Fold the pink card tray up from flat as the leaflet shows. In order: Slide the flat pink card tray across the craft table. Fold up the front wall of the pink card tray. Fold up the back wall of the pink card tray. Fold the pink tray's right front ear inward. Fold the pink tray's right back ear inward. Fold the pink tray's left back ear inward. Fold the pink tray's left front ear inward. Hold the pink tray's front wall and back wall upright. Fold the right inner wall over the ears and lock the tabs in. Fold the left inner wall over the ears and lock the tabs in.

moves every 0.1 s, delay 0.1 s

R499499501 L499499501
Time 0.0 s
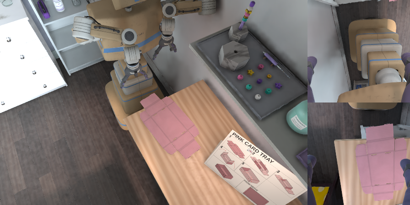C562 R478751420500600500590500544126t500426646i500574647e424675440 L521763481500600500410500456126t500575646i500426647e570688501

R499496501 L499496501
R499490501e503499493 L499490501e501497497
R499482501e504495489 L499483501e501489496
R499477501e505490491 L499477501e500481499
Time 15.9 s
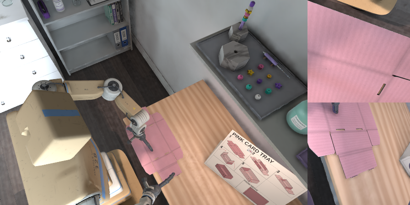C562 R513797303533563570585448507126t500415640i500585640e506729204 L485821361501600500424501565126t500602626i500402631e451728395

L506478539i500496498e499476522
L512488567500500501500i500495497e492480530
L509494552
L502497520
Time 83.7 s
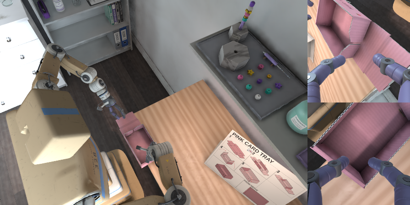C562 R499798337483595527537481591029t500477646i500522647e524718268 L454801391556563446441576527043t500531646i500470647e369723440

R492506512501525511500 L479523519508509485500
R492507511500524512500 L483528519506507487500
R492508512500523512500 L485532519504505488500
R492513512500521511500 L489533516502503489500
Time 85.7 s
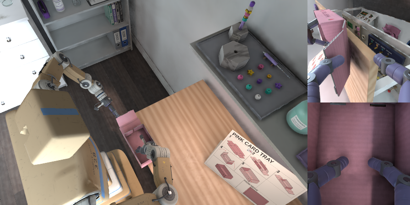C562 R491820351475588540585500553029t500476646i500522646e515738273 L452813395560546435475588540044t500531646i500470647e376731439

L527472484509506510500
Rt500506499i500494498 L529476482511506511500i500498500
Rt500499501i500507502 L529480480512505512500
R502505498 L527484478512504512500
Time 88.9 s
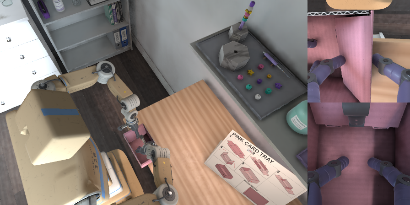C562 R490820351475588540585500553028t500477646i500521646e515738273 L477814370508599488447514584037t500526646i500472646e441724416

L498500502t500491498i500512498
L497499502t500491498i500514497
L497499502t500491498i500516496
Ri500512503 L498499502t500490497i500516495
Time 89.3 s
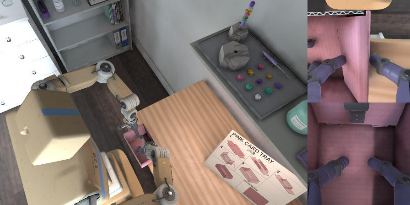C562 R490820351475588540585500553028t500477646i500521646e515738272 L477815371508599488447514584029t500522645i500475646e440724417

L498499502t500489497i500517495
L497498502t500489497i500516495
L497498502t500488496i500516494
Ri500513503 L498498502t500488496i500516494
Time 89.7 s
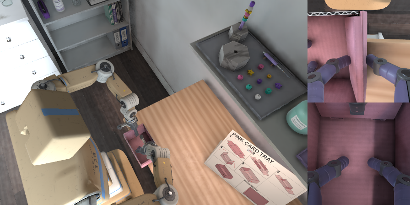C562 R490820351475588540585500553028t500477646i500521646e515738272 L476815372508599488447514584017t500516645i500483645e439724417

L498498502t500487495i500518493
L498498502499500499500t500487495i500520492
L498498502495500497500t500487495i500522491
L497497502491500494500t500486494i500524490
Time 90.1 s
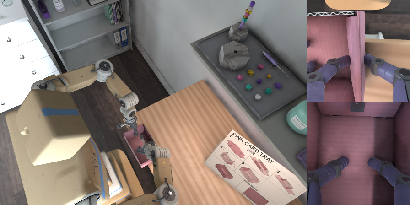C562 R490820351475588540585500553028t500477646i500522646e515738273 L476815372509599487447516584015t500514644i500482645e437725420

Ri500514503 L497497503488500492500t500485494i500525489
L497497503488500492500t500484493i500527487
L498496502492500494500t500484493i500529486
L499497500497500498500t500484493i500532484
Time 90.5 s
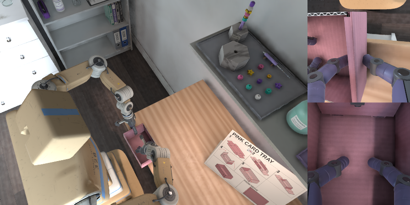C562 R490820351475588540585500553028t500477646i500522646e515738272 L475815373518594471450534580014t500512644i500481647e426728428

L500498499502500501500t500483492i500534482
L500499499506500504500
L500500499507500505500t500481491i500535480
Ri500514503 L500502499507500505500i500536479e519494486
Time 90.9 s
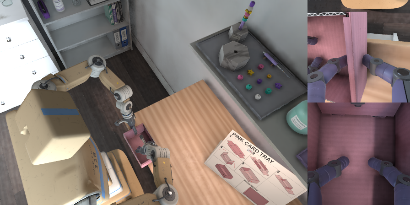C562 R490820351475588540585500553028t500477646i500522647e515738273 L475815373516596476449529581013t500512644i500482647e431727425

L500503499507500504500
L499503500505500503500
L499503500t500480490i500535481
hold
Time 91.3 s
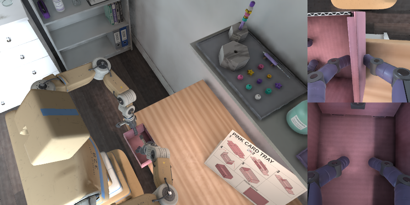C562 R490820351475588540585500553029t500477646i500523647e515738273 L476815373511598483448520583013t500513645i500483646e436725421

L499503501501500500500
hold
hold
Rt500497501 L498501501495500497500
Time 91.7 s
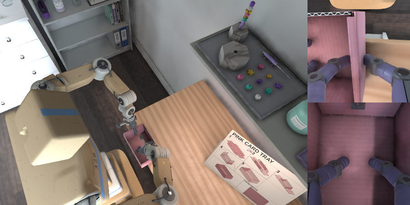C562 R490820351475588540585500553029t500477646i500523647e515738273 L476815373511598484448520583013t500513645i500483646e436725421

L497498502489500493500
L497497503486500491500
Ri500514503 L497496502486500491500
L498495502488500492500t500481491i500536479
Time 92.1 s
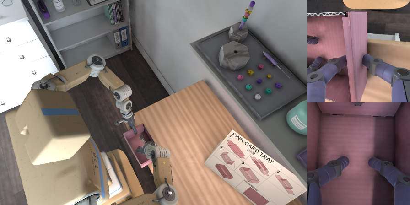C562 R490820351475588540585500553029t500477646i500522646e515738272 L475815373521592467451539578013t500512644i500482647e424728430

L498494501489500493500
L499494501493500495500
L499494500
L500494499501500500500
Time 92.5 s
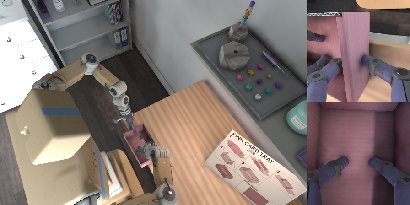C562 R490820351475588540585500553029t500477646i500522647e515738272 L475815374526587459453549574008t500511644i500486647e417730433

L500495499503500502500
L500495499502500501500
hold
hold
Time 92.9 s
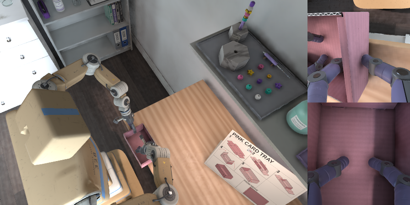C562 R490820351475588540585500553029t500477646i500523647e515738272 L475815373524589462452545575007t500511644i500487646e419729432

hold
L500496499502500501500
L500497499505500503500
L500498498506500503500
L500498499505500503500
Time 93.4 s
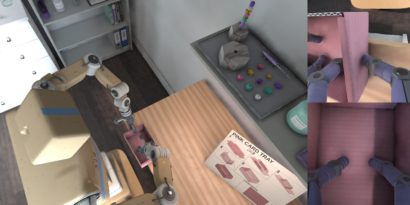C562 R490820351475588540585500553029t500477646i500523647e515738272 L475815373522592467451540578007t500511644i500487646e424728430

L500499499504500503500
L500499499504500502500
hold
hold
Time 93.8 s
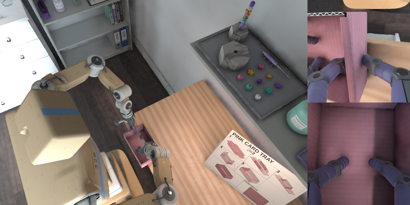C562 R490820351475588540585500553029t500477646i500523647e515738273 L475815373518594473450533580006t500511644i500488645e427727427

R500504498 L500501499502500502500
R500500498 L500502499505500504500
R501490498 L500503499506500504500i500529482
R501478498500500500500t500499500i500512502 L499504499506500503500
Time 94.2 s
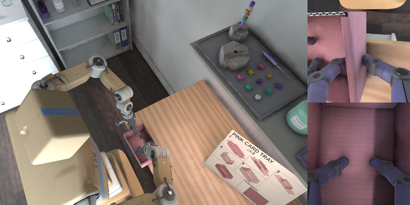C562 R491818350475589539585500553041t500475647i500532649e515737272 L475815373514596478449526582005t500511644i500489644e431726424

R497468500503500502500t500501499i500497499 L499503499504500502500
R495465501506500504500t500502499i500489498 L499503499
R496477500i500489498
Ri500493498
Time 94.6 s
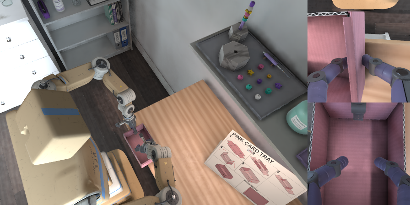C562 R490807351473585544585500552035t500476646i500528648e519733268 L475816373513597481448523583005t500511644i500489643e433726423

R499498500i500496499 Li500527484
hold
hold
hold
R495494505504500502500t500488500i500512500 L499503500498500499500
